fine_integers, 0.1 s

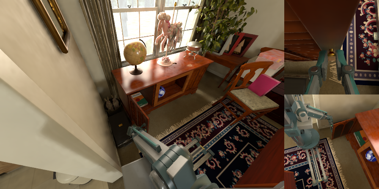R 445 -37 454, 15 -63 -76, -97 -24 1, 13. Base. Head -20 45. Camera 31 142 1466, 66 -24 -71, -34 -94 0
44460,-3730,45420,20466,-16013,7510,1329,0,0,0,-3496,7870

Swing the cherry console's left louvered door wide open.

43808,2362,45320,19043,-17529,6898,39,-2,10,-2,-3493,7869
